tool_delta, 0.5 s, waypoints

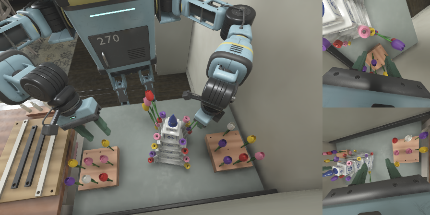R -217 460 190, 30 92 -26, -95 25 -20, 52. L 151 544 278, 6 99 12, 66 -13 74, 52. Base. Camera 853, -3 85 53, 100 3 0

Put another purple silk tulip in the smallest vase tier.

R500500500 L384522604514495503500 B500500500
